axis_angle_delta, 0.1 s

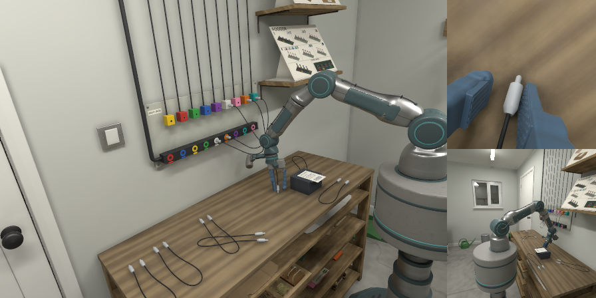R 598 139 16, -23 14 -96, 86 50 -14, 30. Base. Camera -103 1182 716, 67 -66 -35, -72 -68 -9

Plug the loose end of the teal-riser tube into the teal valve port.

position: 0.0 0.0 0.0; rotation: 0.19 -0.93 -0.32 0.1; gripper: 0.0
base: 0.0 0.0 0.0
